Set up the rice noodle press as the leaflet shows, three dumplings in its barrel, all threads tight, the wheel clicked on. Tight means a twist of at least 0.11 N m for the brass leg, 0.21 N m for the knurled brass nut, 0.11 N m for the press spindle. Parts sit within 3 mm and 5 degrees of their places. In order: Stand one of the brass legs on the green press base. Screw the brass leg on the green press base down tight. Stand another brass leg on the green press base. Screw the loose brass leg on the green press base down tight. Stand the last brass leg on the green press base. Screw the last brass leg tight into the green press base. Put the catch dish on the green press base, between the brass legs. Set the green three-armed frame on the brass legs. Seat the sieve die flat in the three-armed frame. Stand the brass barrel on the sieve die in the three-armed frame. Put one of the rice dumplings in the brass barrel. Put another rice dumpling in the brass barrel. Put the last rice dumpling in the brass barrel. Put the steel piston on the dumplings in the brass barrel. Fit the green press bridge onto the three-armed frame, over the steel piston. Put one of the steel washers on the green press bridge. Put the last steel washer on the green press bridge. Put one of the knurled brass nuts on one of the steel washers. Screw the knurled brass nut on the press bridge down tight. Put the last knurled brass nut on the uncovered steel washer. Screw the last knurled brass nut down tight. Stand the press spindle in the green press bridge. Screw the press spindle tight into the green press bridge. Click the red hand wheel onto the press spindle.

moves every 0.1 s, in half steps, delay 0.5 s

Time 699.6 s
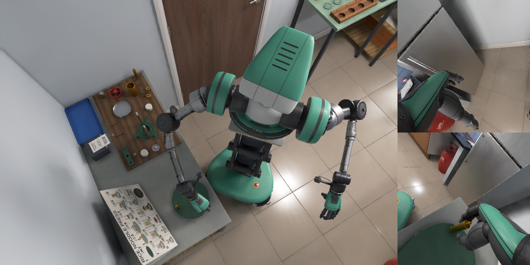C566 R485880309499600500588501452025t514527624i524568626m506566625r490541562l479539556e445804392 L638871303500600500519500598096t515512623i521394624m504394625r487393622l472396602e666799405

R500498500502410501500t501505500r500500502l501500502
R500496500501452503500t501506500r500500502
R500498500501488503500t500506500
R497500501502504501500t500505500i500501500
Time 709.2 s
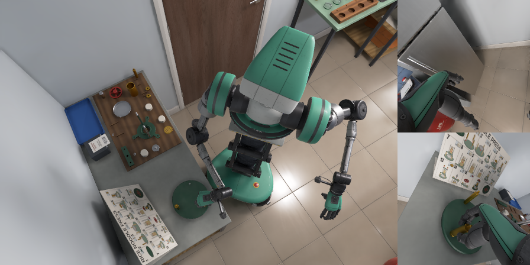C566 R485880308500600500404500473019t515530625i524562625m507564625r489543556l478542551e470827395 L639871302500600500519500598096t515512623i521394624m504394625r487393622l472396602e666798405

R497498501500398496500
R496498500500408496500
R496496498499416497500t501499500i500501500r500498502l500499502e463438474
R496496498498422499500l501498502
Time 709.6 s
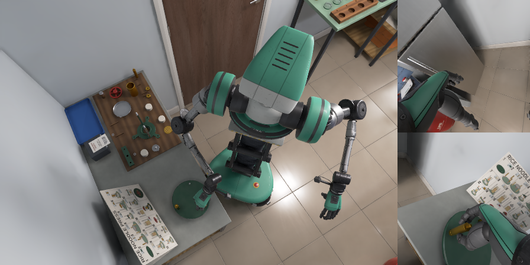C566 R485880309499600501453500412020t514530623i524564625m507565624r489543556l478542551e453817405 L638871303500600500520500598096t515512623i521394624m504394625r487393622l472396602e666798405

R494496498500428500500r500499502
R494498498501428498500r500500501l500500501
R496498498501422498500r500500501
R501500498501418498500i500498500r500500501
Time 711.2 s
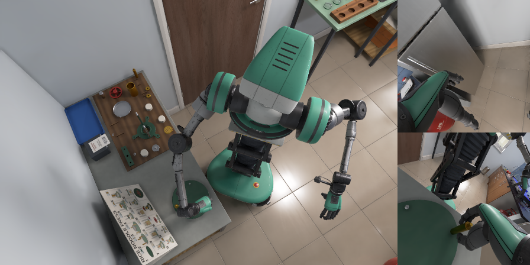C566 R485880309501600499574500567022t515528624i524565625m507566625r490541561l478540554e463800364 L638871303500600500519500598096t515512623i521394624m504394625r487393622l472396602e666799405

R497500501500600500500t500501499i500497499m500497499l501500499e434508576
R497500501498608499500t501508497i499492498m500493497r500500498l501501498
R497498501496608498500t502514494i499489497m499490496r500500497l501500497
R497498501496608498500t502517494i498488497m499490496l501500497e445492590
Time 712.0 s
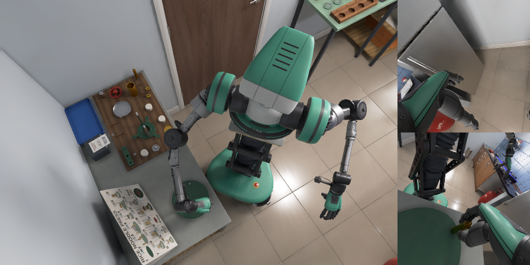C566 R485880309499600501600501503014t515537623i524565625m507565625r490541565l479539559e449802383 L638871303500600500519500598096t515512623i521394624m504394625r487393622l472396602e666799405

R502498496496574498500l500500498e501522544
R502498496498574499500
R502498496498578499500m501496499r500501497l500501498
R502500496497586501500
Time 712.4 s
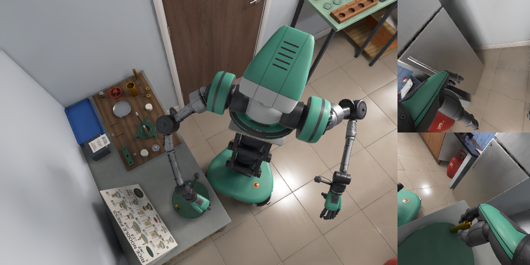C566 R485880309499600502577502437011t516537623i524565625m506562624r490540562l479539555e441799396 L639871303500600500519500598096t515512623i521394624m504394625r487393622l472396602e666798405

R500500494499594502500
R500500494499602502500
R499500493498606504500t501517493i498491497m500496498r500501499l500501499
R499500493498608504500e574560462
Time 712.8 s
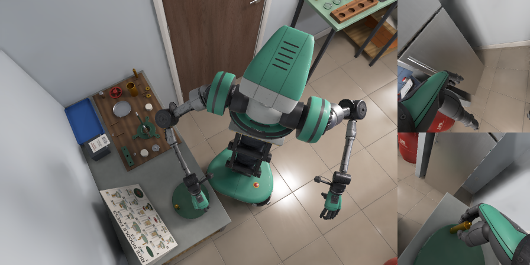C566 R485880310500600502531501405011t516537624i524564625m505561624r490540559l479539553e443805405 L638871303500600500519500598096t515512623i521394624m504394625r487393622l472396602e666798405

R496500494498608504500
R496498494498608504500t503519493r500501499l500501500
R495498496498608504500
R495498496498608504500e587520430
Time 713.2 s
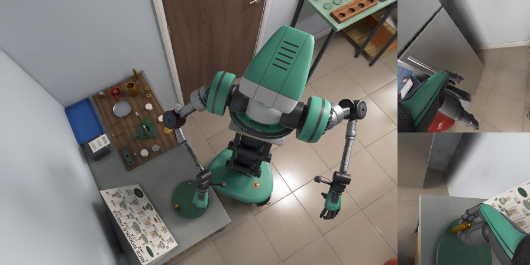C566 R485880309501600501460501408012t515536624i524563625m506561625r490541557l478540552e455818405 L639871303500600500519500598096t515512623i521394624m504394625r487393622l472396602e666798405

R494498498500580504500t507519493i499494498
R494498498501538503500
Rt511519493
R494498500
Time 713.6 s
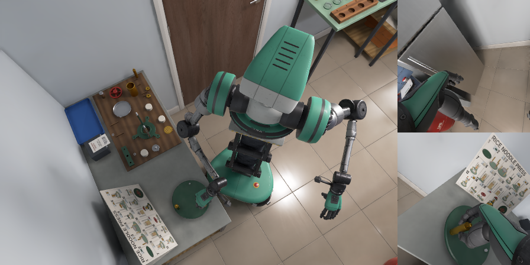C566 R486880309501600500406501465012t512535623i524561625m506561624r490542556l478542551e473828394 L639871303500600500519500598096t515512623i521394624m504394625r487393622l472396602e666798405

hold
R494498498499488502500t512527488i497489496m499493497
R493498497500470500500t512528488m499492497
R493498497500470500500t506513496i499494499m500497499
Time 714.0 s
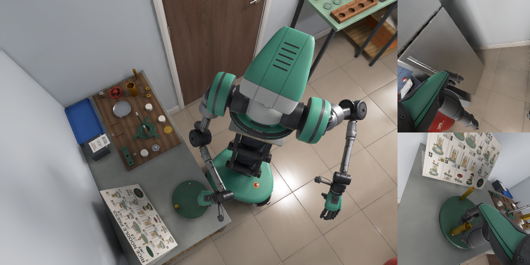C566 R486880309500600501401500510011t509536623i524561624m506562624r490543556l478542551e481829387 L639871303500600500519500598096t515512623i521394624m504394625r487393622l472396602e666799405

R493498497500482500500t499500500i501500500m501501500
R493498495498492499500t499499500i501501500m501503501
R495500496497496501500t498499499i500502499m500503500
R496500498500468500500t500500499i500503500m500503500
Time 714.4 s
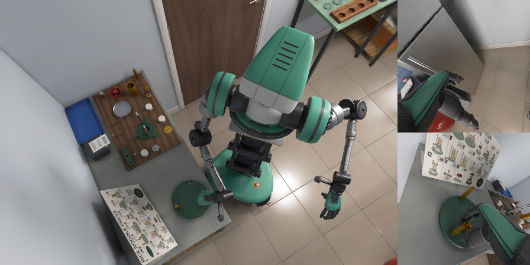C566 R486880309500600501400500503010t510536623i524562625m506560624r490543556l478542551e479829389 L639871303500600500519500598096t515512623i521394624m504394625r487393622l472396602e666799405

R498500499501426498500t500500499i500503500m500503500e435482542
R497500501501398498500i500501500m500501500
R497500503500390500500i500499500
R498502504501390498500e412444550
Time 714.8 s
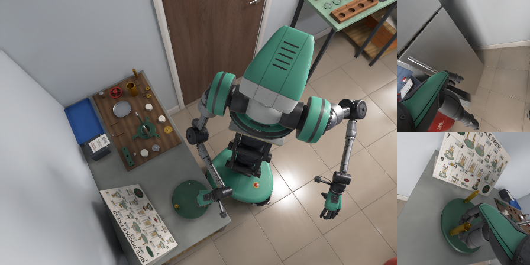C566 R485880309500600500400500491015t510532624i524562625m507561624r490543556l478542551e477829390 L638871303500600500519500598096t515512623i521394624m504394625r487393622l472396602e666799405

R499500502501390498500t504500501i500501501m500502501r500499502l500499502
R498498499499420497500t506498501i500497501m500497501r500498510l501497509
R500498500497464497500r500498510
R502498501499494497500i500495500m500496500
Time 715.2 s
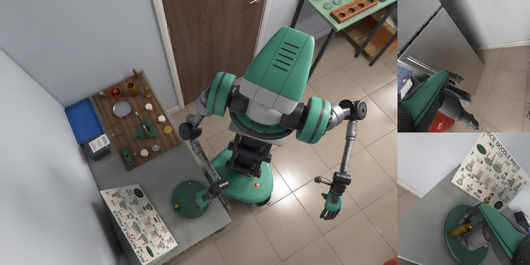C566 R485880308500600501421500439020t510530623i524565624m506564624r490543556l478542551e461823401 L639871303500600500519500598096t515512623i521394624m504394625r487393622l472396602e666799405

Rt500499500i499494500m500495500
R500500500500504500500i499499499m500495500
Ri499499499m500495500
R499500502500504500500t500501500i500496499m500500499
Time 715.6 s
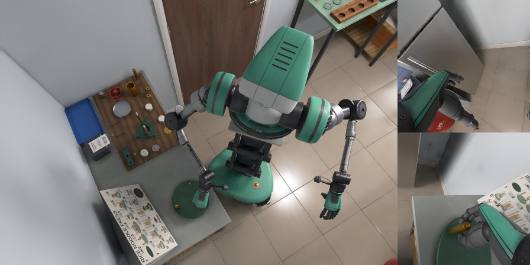C566 R485880309499600501475500403019t514530624i524564626m506563625r490541562l478539556e450814406 L638871303500600500519500598096t515512623i521394624m504394625r487393622l472396602e666799405

Rt501509498i499492499m500497498r500500499l500500499
R502500501500508500500t502520494i498487496m499492495r500500497l501500497
R502500501500516500500t503529488i497483493m499487493
R502500501500522500500i497482493m499488494r500500497
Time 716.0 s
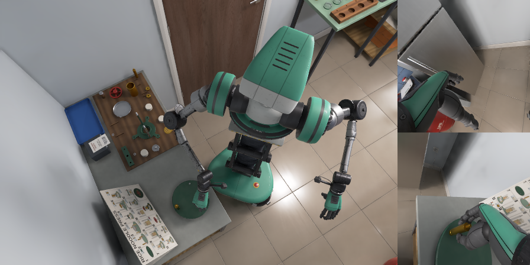C566 R485880308499600500474500403016t515528624i524561626m506558626r490540566l479539560e450814406 L638871303500600500519500598096t515512623i521394624m504394625r487393622l472396602e666799405

R500500500500524500500r500500497l501500497
R502498501500522500500t505527489
R503500499500522500500r500500497
R503500499500522500500i494482493r500500497l500500498
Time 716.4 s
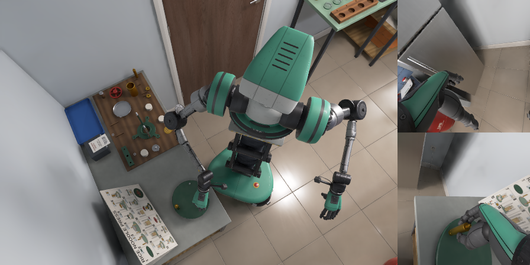C566 R485880308500600500469500405011t514532623i524559626m506556624r490540564l479539558e451816406 L638871303500600500519500598096t515512623i521394624m504394625r487393622l472396602e666799405

R503500499500522500500
R501500498500518500500e509506489
Rt509527489i497482492r499501498l500501499
hold
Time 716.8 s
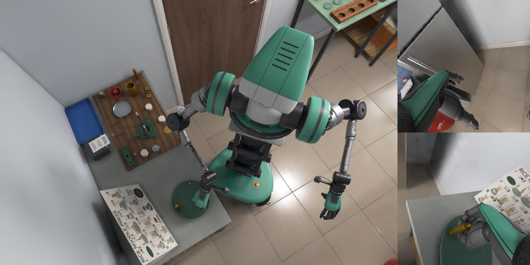C566 R485880309500600500454500411009t513533623i526559626m506555624r490540561l480539555e455819405 L638871303500600500519500598096t515512623i521394624m504394625r487393622l472396602e666799405

hold
Rt510527489r500501499l500501499
R503500499500508500500
R503500499500516500500
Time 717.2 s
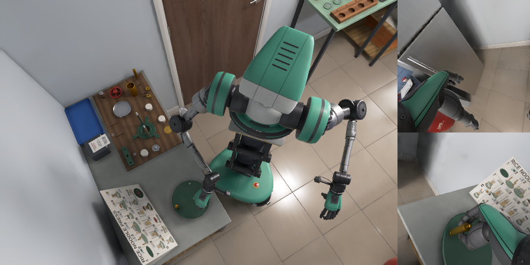C566 R485880309500600500442500419009t511533623i523559626m505555624r491540558l479539553e456820403 L638871303500600500519500598096t515512623i521394624m504394625r487393622l472396602e666799405

R503500497500520500500t510527489i494481492m500492496r500501499l500501499
R503500497500520500500
R503500497500520500500
R503500497500522500500
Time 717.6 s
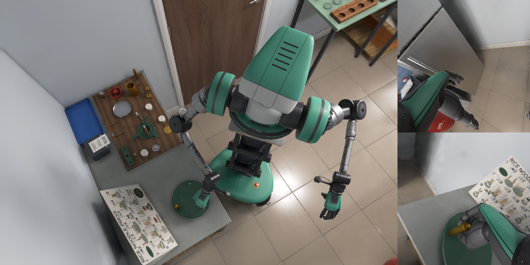C566 R484880309500600500441500419008t512533623i526558626m505553623r490541557l478540552e457820403 L638871303500600500519500598096t515512623i521394624m504394625r487393622l472396602e666799405

R503500497500522500500
R503500497500520500500t512527488r500501500
R503500497500520500500
R503500497500520500500
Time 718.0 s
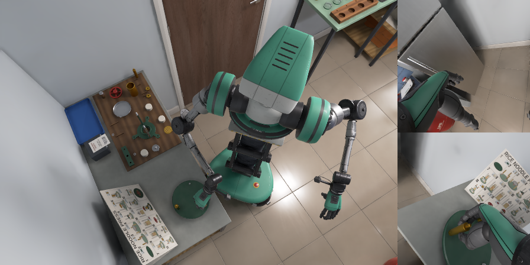C566 R484880309499600500430500429008t512533623i523559626m506553623r490542556l478542551e460823401 L638871303500600500519500598096t515512623i521394624m504394625r487393622l472396602e666799405

hold
Rt514527488i497480491m499492496
R504498495501502498500
hold
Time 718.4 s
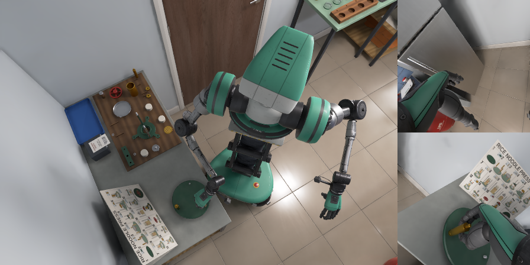C566 R484880309499600500420500440008t511533623i523559626m506553623r490543556l478542551e464825399 L638871303500600500519500598096t515512623i521394624m504394625r487393622l472396602e666799405

R504498495t514527488m500497498
R504498495498498499500
R504498495498480499500
R504498495500466500500t511520493i501482493m500499500
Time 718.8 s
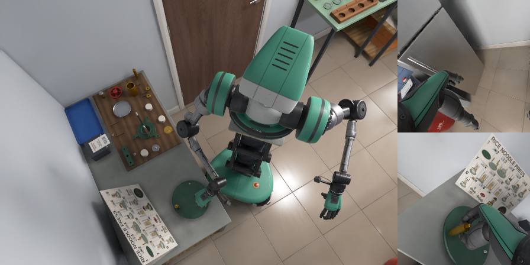C566 R484880309499600500416500446008t511534623i521559626m505553623r490543556l478542551e465826399 L638871303500600500519500598096t515512623i521394624m504394625r487393622l472396602e666799405

R504498495500472500500t503507498i501494498
Rt498500500i499500500m500501500
R505500493499494497500t497499500i498500500m500502500
R505500493500492500500t498498499i499501499m500503500
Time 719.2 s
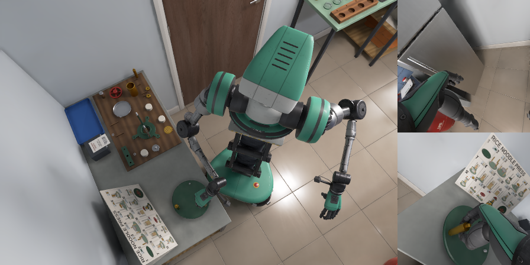C566 R484880309500600500417500445006t512534623i519560626m505550622r490543556l478542551e464825400 L638871303500600500519500598096t515512623i521394624m504394625r487393622l472396602e666799405

R504498495500480500500t500498500i499501500m500504501e481486503
R502498494498472499500t504499501i503498499m501505504r500497510l501497509
R502498494499480497500t504498501i504498499m501503504
R503498497501494498500t503499501
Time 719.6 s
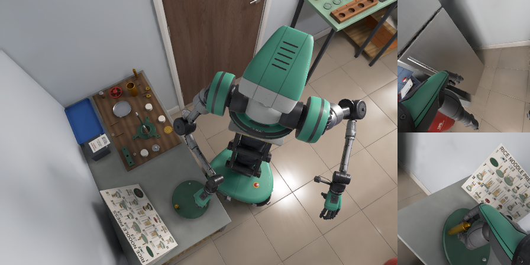C566 R484880309500600500426500432009t512533623i520562626m505550622r490543556l478542551e461824402 L638871303500600500519500598096t515512623i521394624m504394625r487393622l472396602e666799405

R503498499500502500500t501505499i501497499m500499499
Rt502518495i499491497m500495496r500501498l500501498
R503500499500504500500t503528490i498486496m500490494r500500497l501500497
Rt504529488i498485494m500487493l501500497
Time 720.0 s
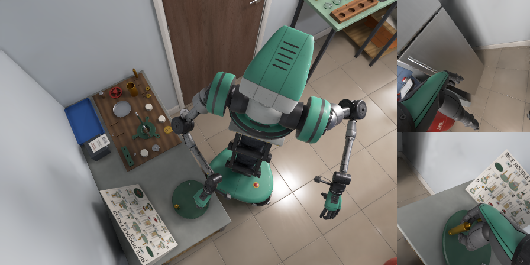C566 R484880309499600500437500423014t513530624i521562626m505554624r490541561l479539555e458821403 L638871303500600500519500598096t515512623i521394624m504394625r487393622l472396602e666798405

R501498498500504500500r500500497l501501497
R503498497500504500500i498485494r500500497l501500497
R506498496498512499500
R506498496498518499500r500500497l500500498
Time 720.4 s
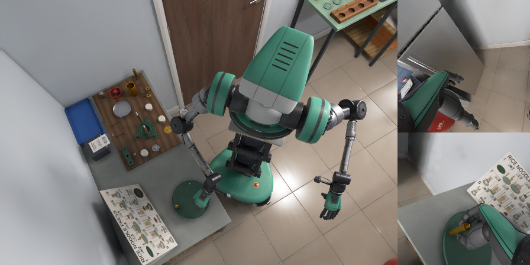C566 R485880309500600500436500423011t514532624i523560625m506555624r490541565l479539558e458821402 L638871303500600500519500598096t515512623i521394624m504394625r487393622l472396602e666799405

R506498496498522499500
R506498496501522498500
R506498496501522498500t505528488m496485492r500501498l500501498
R506498496498524499500
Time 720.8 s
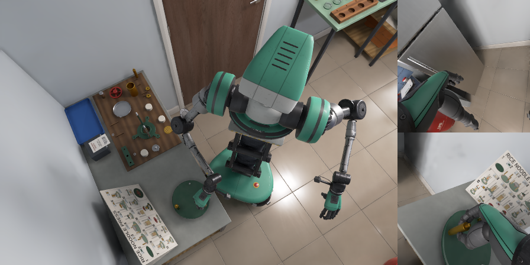C566 R484880309499600501433500425010t515532624i524560625m509555625r490540561l480539555e459822402 L638871303500600500519500598096t515512623i521394624m504394625r487393622l472396602e666798405

R503498497498524499500t508528489
R502498496500522500500t510527489i496485494m502495497r499501499l500501499
R500498496500514500500i496483493m502500500
hold
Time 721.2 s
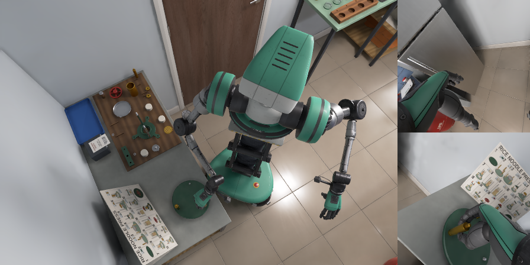C566 R484880309499600501422500437010t513532623i525559625m509556625r490540559l479540553e463824400 L638871303500600500519500598096t515512623i521394624m504394625r487393622l472396602e666798405

Ri496482493r500501499l500501500
hold
hold
R500498494500508500500
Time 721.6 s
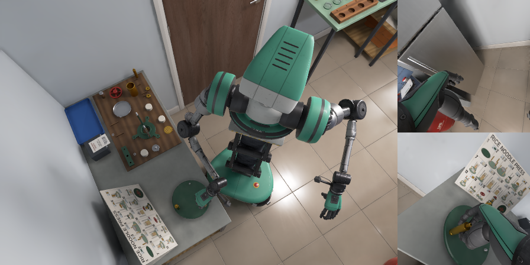C566 R485881309500600501413500451004t511535623i525561625m504548621r490541557l479541551e467826398 L638871303500600500519500598096t515512623i521394624m504394625r487393622l472396602e666798405

R500498494500516500500t510526489i496481492
R501498492499520502500
R501498492499522502500
R501498492498522499500t512526488i496480492m501499500e514502482
R499498491498522499500
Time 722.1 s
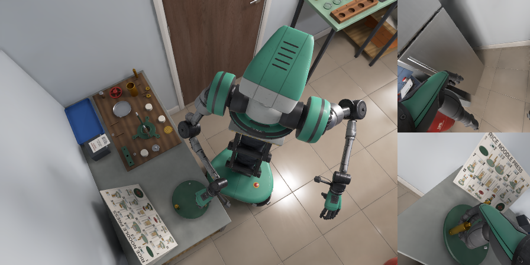C566 R485881310500600500412500452005t512535623i524561625m505548621r490542556l478542551e468827398 L638871303500600500519500598096t515512623i521394624m504394625r487393622l472396602e666798405

R499498491500522500500
R501498492500520500500
R502498490499520502500
R502498490497520501500
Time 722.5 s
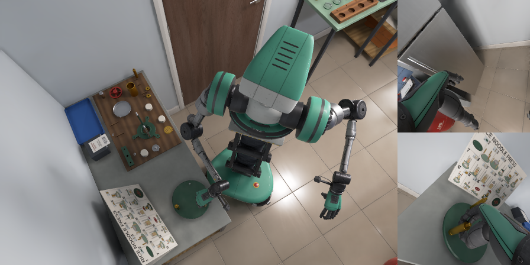C566 R485881310500600501406500465005t511535623i524561625m505549622r490542556l478542551e471828395 L638871303500600500519500598096t515512623i521394624m504394625r487393622l472396602e666799405

R500496489498514499500t514526488i497480491
hold
hold
R500496489498480499500t516526488
